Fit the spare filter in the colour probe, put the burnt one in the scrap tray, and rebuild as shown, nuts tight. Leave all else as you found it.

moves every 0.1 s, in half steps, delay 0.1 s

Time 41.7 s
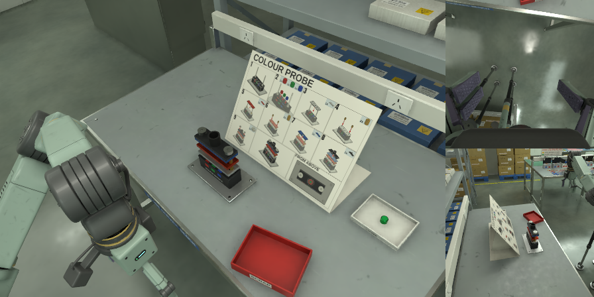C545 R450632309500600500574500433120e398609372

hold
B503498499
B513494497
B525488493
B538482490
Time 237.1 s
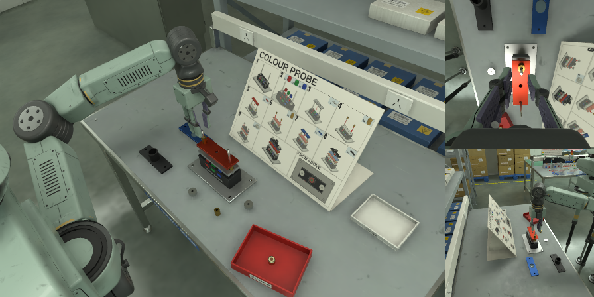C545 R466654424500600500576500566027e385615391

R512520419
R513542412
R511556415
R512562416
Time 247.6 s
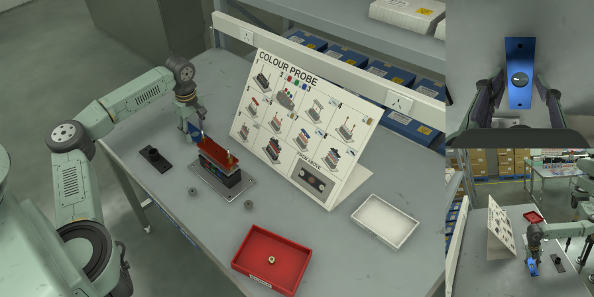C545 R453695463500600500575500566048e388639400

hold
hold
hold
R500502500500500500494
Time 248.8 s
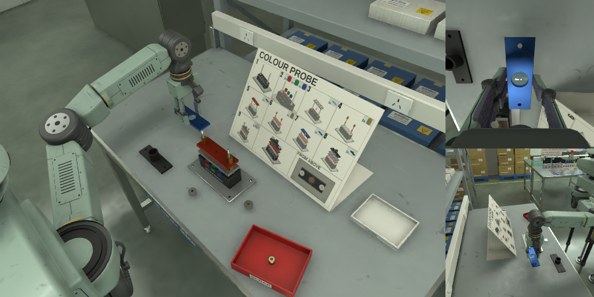C545 R454669460500600500575500566043e391626398

R526406445
R535420428
R540440413
R546460405
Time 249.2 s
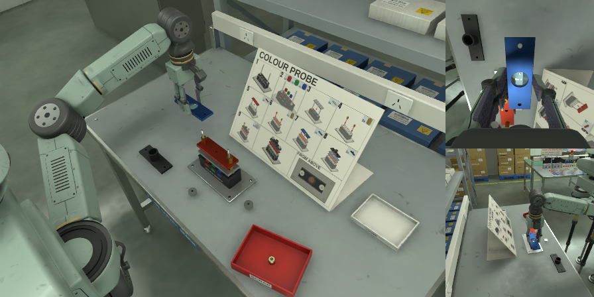C545 R461652446500600501575499566043e391616395

R549480399e494474486
R549498399
R549514399
R539526418
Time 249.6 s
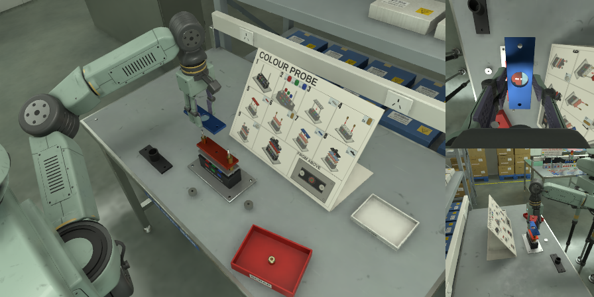C545 R469650428500600501575500566043e390613392

R526536442
R515532467
R507518487
R503504497
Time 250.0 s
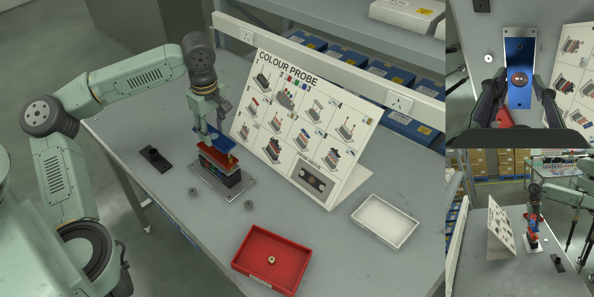C545 R474657417500600500576500566043e389614393

hold
hold
R500502500
R500506500
R500510500
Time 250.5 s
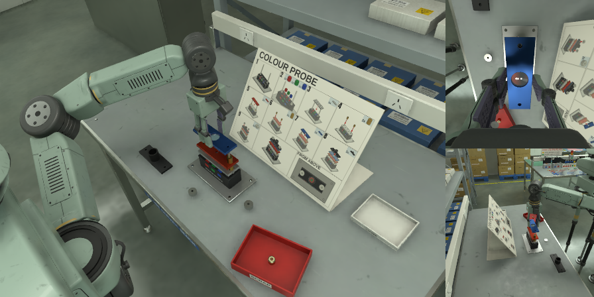C545 R475657417500600500575500566043e389614393

R500510500
R500510500
R500510500
R500510500
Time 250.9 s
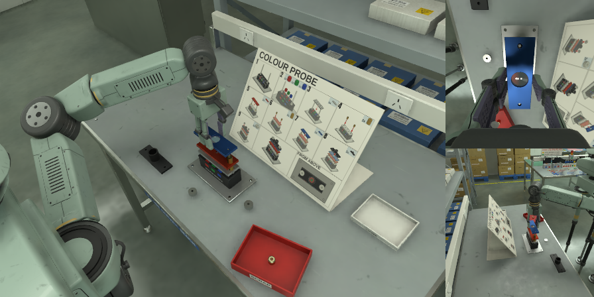C545 R475659417500600500575500566043e389615393

R499510501
R499510501
R500510500
R500510500
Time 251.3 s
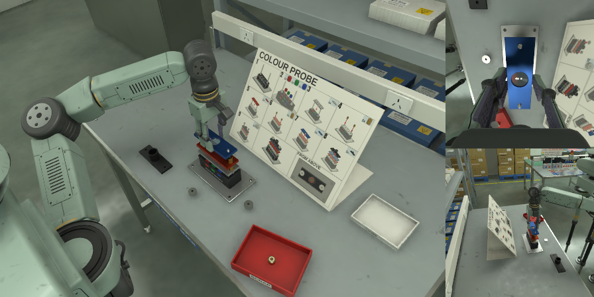C545 R474662417500600500575500566043e389616394

R500510500
R500510500
R500510500
R500510500
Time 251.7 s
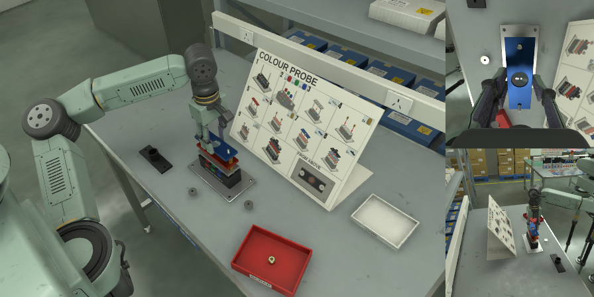C545 R474664417500600500575500566043e388617394

hold
R500504500500500500512
hold
hold
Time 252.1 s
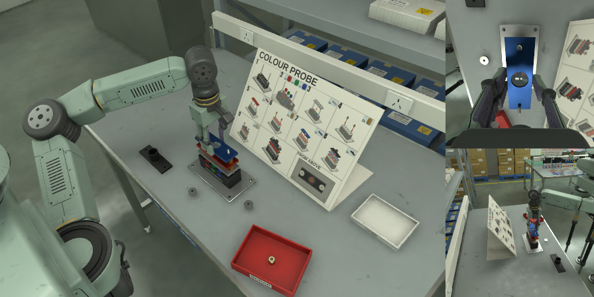C545 R474665417500600500575500566049e388618394

hold
hold
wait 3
R497472500
R489446503
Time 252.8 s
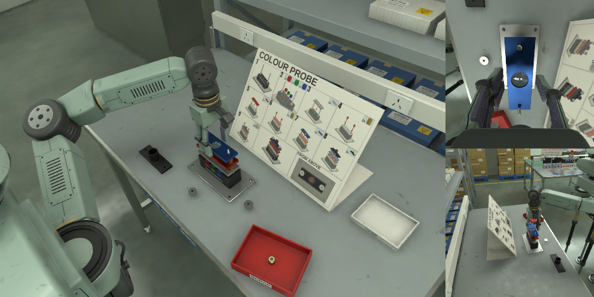C545 R474665417500600500575500566056e388617394

R462440513
R437454525
R414480533
R404502538
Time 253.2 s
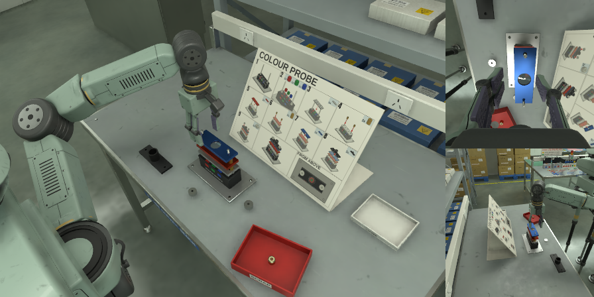C545 R465654421500600500576500566056e381615390

R403524539
R404536538
R410544535
R413552535
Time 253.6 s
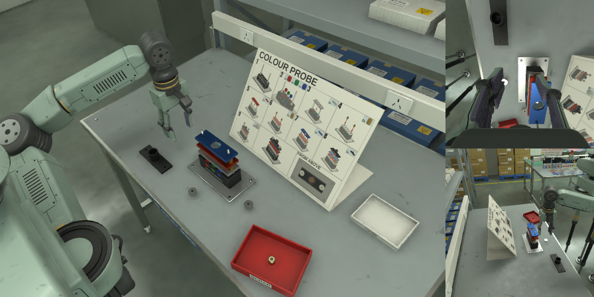C545 R445659429501600500575500566055e368622384

R418558532e452532472
R420564530
R430568526
R441574523
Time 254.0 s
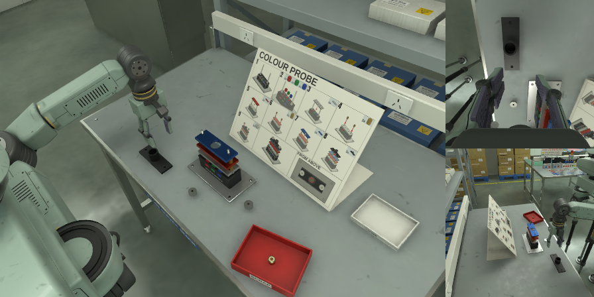C545 R428671435500600500575500566056e359629379

R462566516
R477554509
R492530503
hold
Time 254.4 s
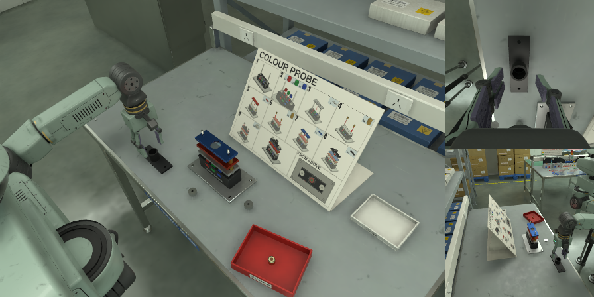C545 R421684438500600500576500566056e356635377

R500500500
hold
R500504500
R500524500
R500546500
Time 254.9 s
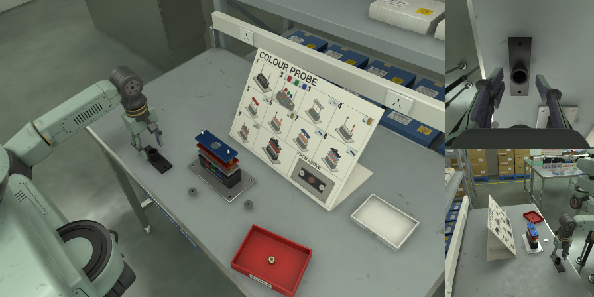C545 R421685438500600500576500566056e355635377

R500552500
R500540500
R500524500
hold
